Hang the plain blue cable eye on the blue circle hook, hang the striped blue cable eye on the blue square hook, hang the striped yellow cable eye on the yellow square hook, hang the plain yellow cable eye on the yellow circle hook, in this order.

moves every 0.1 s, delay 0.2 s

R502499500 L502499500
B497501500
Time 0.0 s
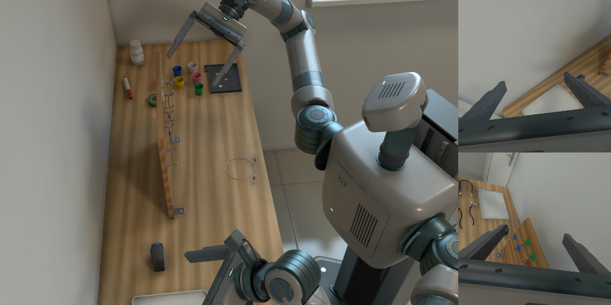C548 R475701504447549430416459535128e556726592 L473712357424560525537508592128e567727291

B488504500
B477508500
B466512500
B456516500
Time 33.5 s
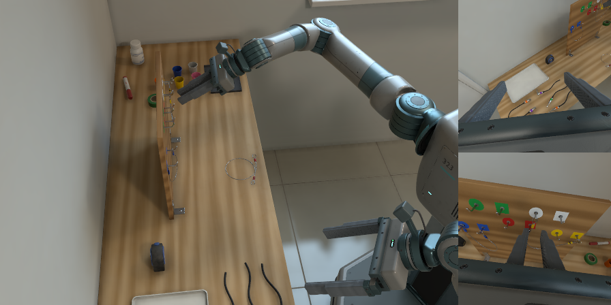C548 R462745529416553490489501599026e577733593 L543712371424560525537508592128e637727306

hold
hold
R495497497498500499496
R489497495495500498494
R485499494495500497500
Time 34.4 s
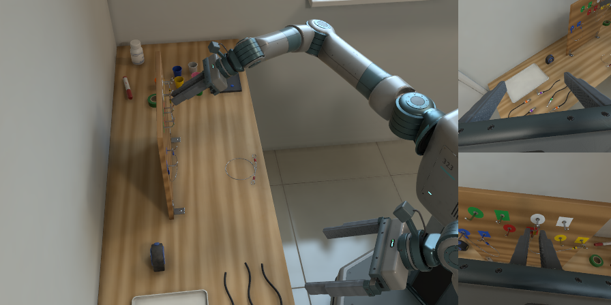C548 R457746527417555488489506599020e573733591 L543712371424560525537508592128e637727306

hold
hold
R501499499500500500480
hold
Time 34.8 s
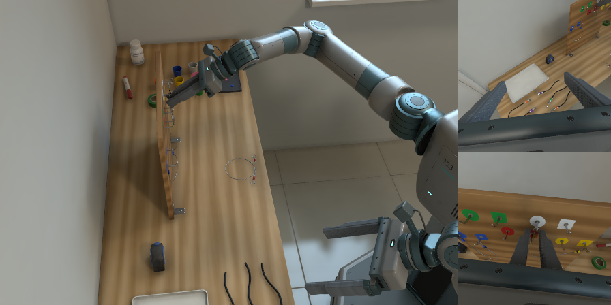C548 R454747526417555488489506599020e571734590 L543712371424560525537508592128e637727306

hold
hold
hold
hold
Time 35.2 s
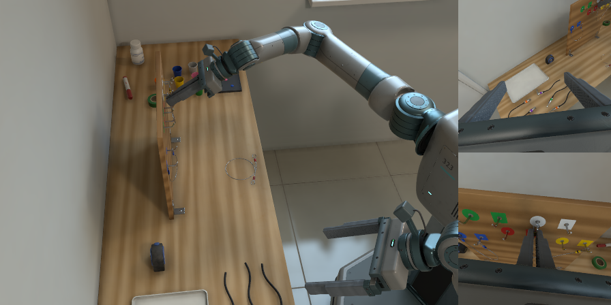C548 R454748526417555488489506599006e571734589 L544712371424560525537508592128e637727306

R501497500497501504500
R501497500495503506500
R503497501494504502500
R504496501495505495500
R506495501498506487500
R508495500500505481500
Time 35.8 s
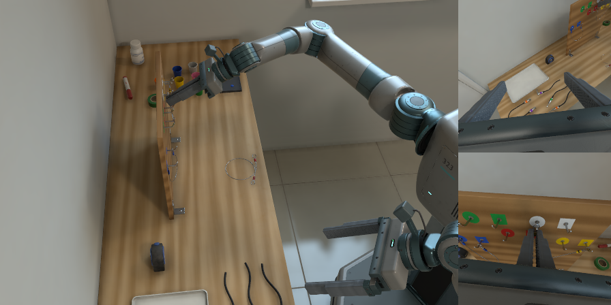C548 R454747526415551487491510599006e572734590 L544712371424560525537508592128e637727306

R511497500504503480500
R513498501508500483500
R511497502510498489500
R509494502511497495500
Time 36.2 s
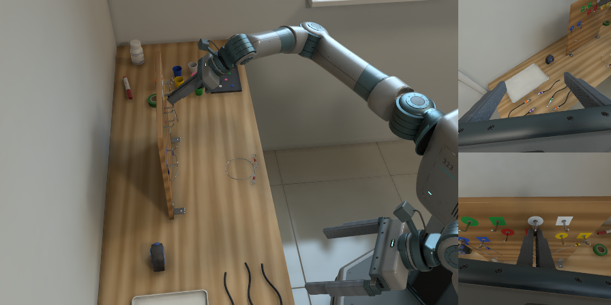C548 R455746527424565491498512599006e566733586 L543712371424560525537508592128e637727306

R507492503511497499500
R507491502510497502500
R508491502508497503500
R510491502506498504500
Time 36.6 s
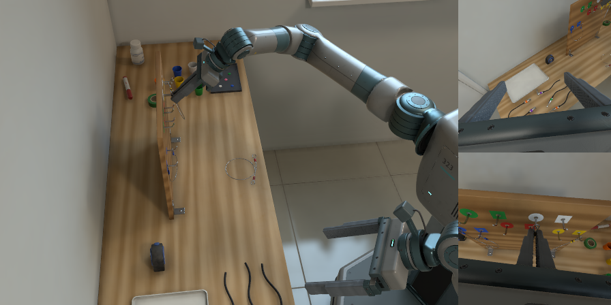C548 R458745528430572497496501600006e562732583 L544712371424560525537508592128e637727306

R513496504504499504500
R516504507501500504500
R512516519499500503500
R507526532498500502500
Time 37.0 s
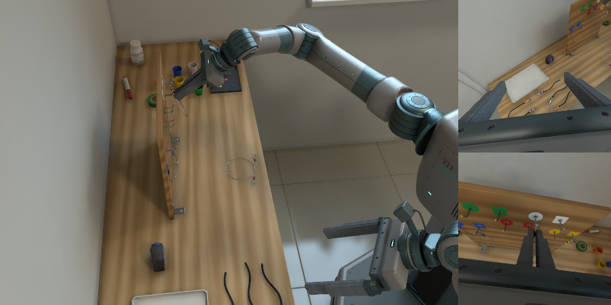C548 R461743528428569501494493600006e563732584 L544712371424560525537508592128e637727306

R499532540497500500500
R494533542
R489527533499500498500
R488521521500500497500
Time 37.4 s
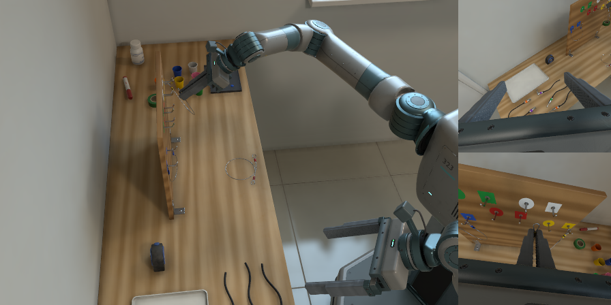C548 R463752538426568500494494600006e575733592 L544712371424560525537508592128e637727306

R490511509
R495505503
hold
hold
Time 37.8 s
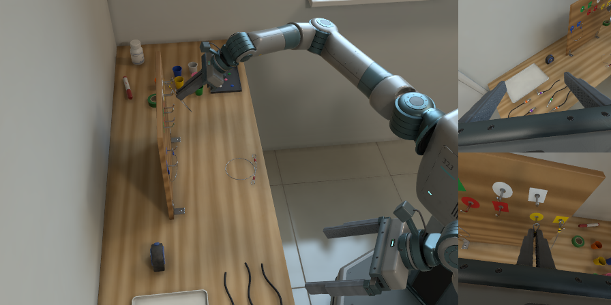C548 R459758545428570499494495600006e575733592 L543712371424560525537508592128e637727306

hold
R498501501500502506500
R495503501499503510500
R495506501499503511500
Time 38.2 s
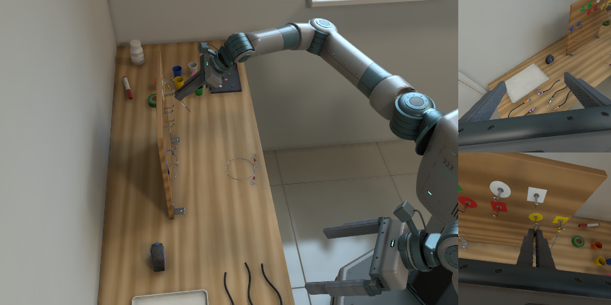C548 R458759545428570499494495600006e575733592 L544712371424560525537508592128e637727306

R496506499499501508500
R497507499499500505500
R496507499499500503500
R496506499499500503500
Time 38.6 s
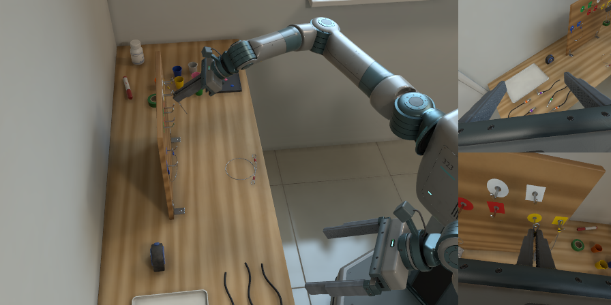C548 R457761546422562501498495600006e578733594 L544712371424560525537508592128e637727306

R496504498499500504500
R495502499499500508500
R494500499498500512500e505504503 Le499501500
R493500499498500516500
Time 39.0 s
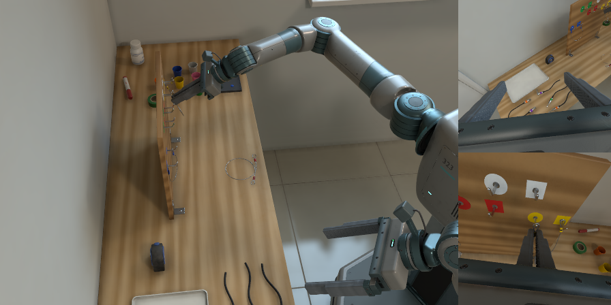C548 R455763546420560500498496600006e578733594 L543712371424560525537508592128e637727306

R493499498498500517500
R496499498498500513500
hold
hold
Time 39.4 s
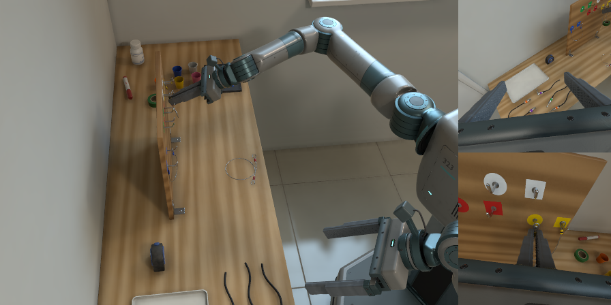C548 R452764545412547500499498600006e581734595 L544712371424560525537508592128e637727306

hold
hold
hold
R502498500501500500526
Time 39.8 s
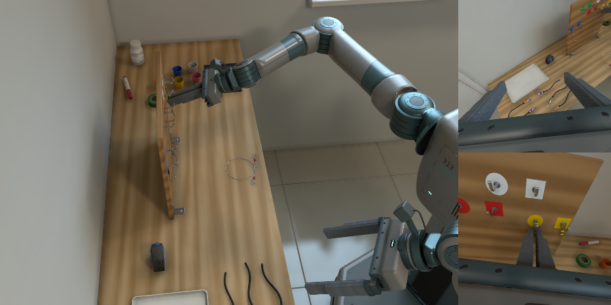C548 R451764545409541499499499600006e582734596 L544712371424560525537508592128e637727306

hold
hold
R501499499
R505499500
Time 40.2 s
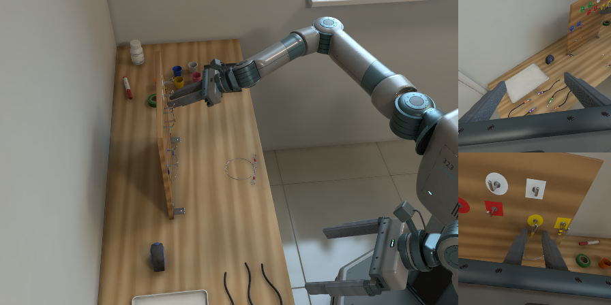C548 R452764545409541499499499600032e582734596 L544712371424560525537508592128e637727306

R511499500
R523499502
R535498503500500501503
R545492501500500501518
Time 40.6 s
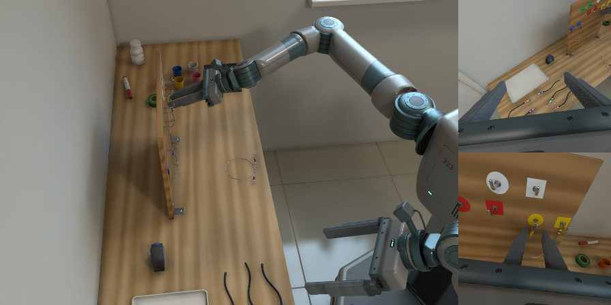C548 R452764545409541499499498600032e583734596 L543712371424560525537508592128e637727306

R552483498
R554476494499500500514
R553472492
R547474493500499499506e528500508
